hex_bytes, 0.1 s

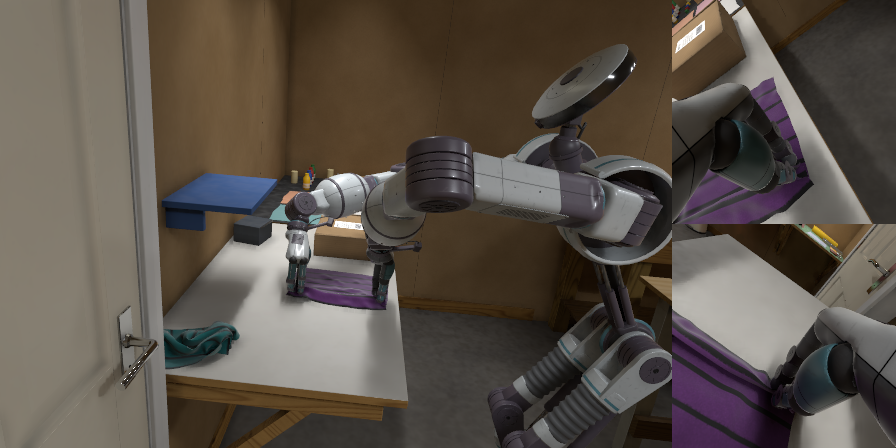R -69 637 1285, -1 99 -11, -6 -11 -99, 0, tips 21 46 155, 31 63 155, 5 58 153. L 180 636 1269, -1 99 -12, -8 -12 -99, 0, tips 21 -47 154, 30 -64 155, 6 -59 154. Base. Camera 1509, 2 32 95, 100 -7 0

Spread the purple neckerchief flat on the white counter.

800800800800800800FFF800800800800800800800800800800800800800800800FFF800800800800800800800800800800800800
